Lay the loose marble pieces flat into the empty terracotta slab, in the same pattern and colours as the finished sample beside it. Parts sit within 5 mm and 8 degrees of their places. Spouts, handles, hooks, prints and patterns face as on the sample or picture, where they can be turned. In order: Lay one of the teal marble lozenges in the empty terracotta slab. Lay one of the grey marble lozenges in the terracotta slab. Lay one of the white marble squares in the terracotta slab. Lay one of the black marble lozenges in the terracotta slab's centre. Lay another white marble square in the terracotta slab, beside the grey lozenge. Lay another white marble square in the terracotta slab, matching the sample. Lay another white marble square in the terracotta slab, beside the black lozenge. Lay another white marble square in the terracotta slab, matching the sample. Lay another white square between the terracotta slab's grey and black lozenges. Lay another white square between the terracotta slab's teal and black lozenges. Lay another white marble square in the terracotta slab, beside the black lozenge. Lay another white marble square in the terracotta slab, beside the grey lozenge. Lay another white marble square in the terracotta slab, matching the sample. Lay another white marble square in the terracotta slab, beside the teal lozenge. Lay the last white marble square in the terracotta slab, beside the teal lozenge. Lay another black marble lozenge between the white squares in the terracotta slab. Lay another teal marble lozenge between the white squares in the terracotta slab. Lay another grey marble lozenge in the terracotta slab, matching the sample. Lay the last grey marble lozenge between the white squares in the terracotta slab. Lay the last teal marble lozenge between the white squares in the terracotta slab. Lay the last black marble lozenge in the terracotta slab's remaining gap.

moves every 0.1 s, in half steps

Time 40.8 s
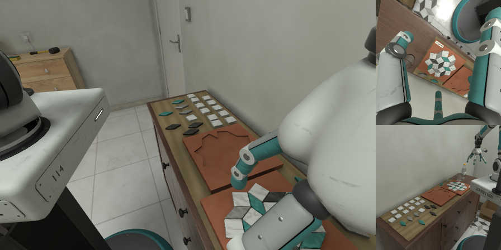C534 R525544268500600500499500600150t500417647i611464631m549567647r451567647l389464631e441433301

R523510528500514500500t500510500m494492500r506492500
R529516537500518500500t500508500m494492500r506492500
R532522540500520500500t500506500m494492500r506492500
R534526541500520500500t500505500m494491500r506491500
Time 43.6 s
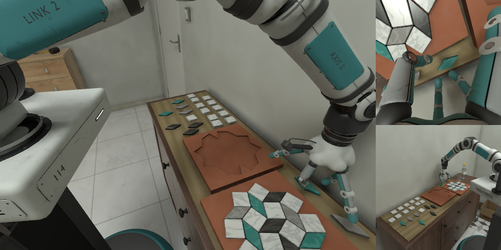C534 R581610333498600501590501543049t500467647i613463629m519527647r481527647l387463629e498487321

R522536528503514499500
R516528521503512499500
R513524516500508500500
R508512507
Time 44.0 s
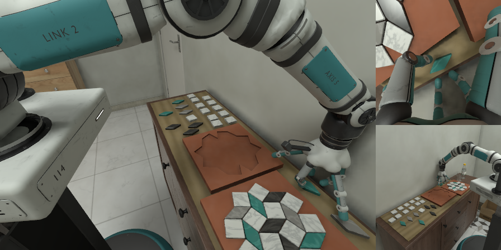C534 R585616338498600502593502536050t500467647i613463629m519527647r481527647l387463629e501497323

hold
hold
R497498497
hold
hold
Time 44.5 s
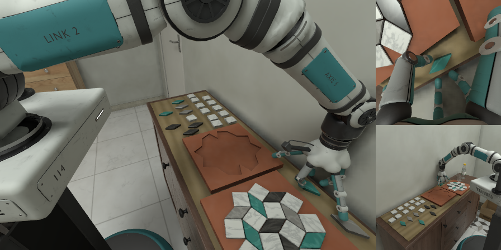C534 R585616338498600502593501537050t500467647i613463629m519527647r481527647l387463629e501498323

hold
R497496497
hold
hold
hold
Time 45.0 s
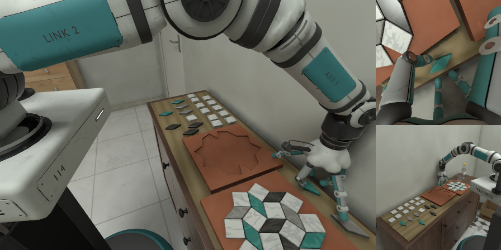C534 R585616337498600502593501537050t500467647i613463629m519527647r481527647l387463629e501498323

R497506501t500504500m498497500r502497500
R499516504t500506500m497496500r503496500
R499528504t500506500m497495500r503495500
R498532499t500506500m497495500r503495500
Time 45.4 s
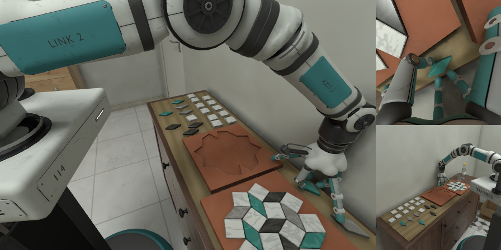C534 R585620338498600502593501537040t500472647i613463629m517523647r483523647l387463629e502501324

R497520497t500506500m497495500r503495500
R499504497501500498500t500506500m497495500r503496500
Rt500502500m496496500r503496500
Rt500503498m498498499r501499499
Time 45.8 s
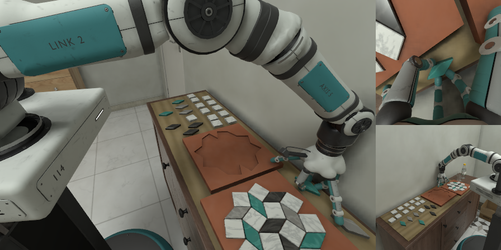C534 R585622338499600502593500537031t500477648i613463629m514519648r486520647l387463629e502503324

Rt500506496i497501503m497496497r503496497l503501503
Rt500508496i494502505m497496497l506502505
Rt500507497i494502505l506502505
R494500498i494502505l506502505
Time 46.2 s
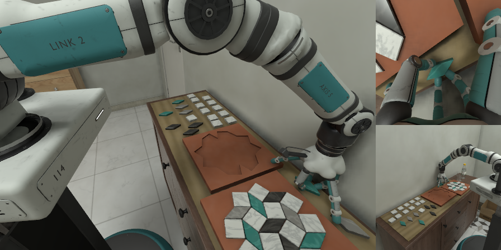C534 R585622338499600502593500537031t500478646i610464631m514519647r485519646l393465634e502503324

R497494497i494502505l506502505
R496486499i494502505m498495498l506502504
R492472503i494502505l506502504
R486464514501502498500i494502505l506502504
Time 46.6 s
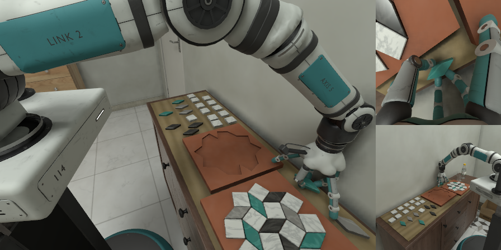C534 R584619339499600502593501536031t500478647i604466636m514519647r486520646l400467639e501500324

R473462531501504498500i494502504l506502504
R460464549501506496500i494502504l506502504
R445470567501506496500
R433476581503506497500i495501503
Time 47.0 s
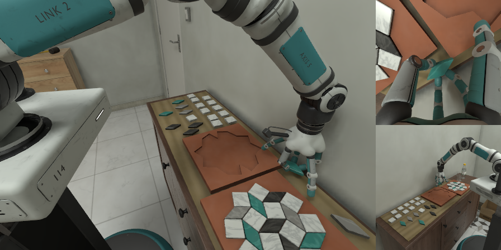C534 R574612352501600503595498532031t500478647i598468641m514519647r486520646l406469643e497487329

R426482592504508495500
R423488595502508494500
R421492596502508494500
R422496597504508495500
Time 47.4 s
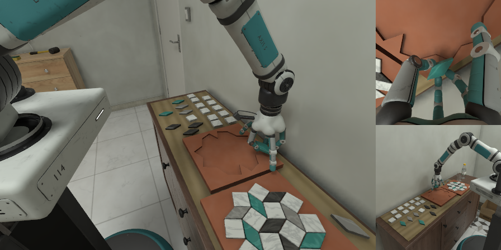C534 R558610374506600505596493526031t500478647i595469643m514519647r486520646l407470643e488476340

R424500593504508495500
R427504590501508496500
R436506578501508496500
R447508565504506495500
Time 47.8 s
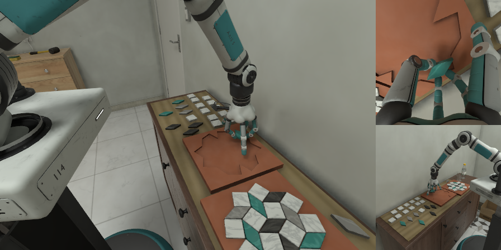C534 R543612393510599506597489520031t500478647i595469643m514519647r486520646l407470643e481473352

R461510545503504497500
R475512527501504498500
R488506510
R496500500503500499500
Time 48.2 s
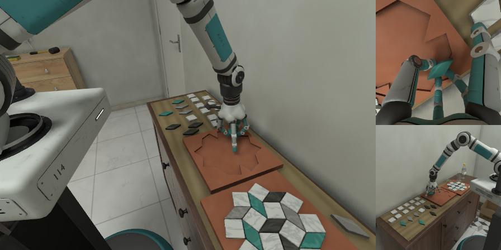C534 R539614399512599506598487518031t500478647i595469643m514519647r486520646l407470643e478474356

hold
hold
R500500500500498500500
R502504501t500505499r502496499l499500499
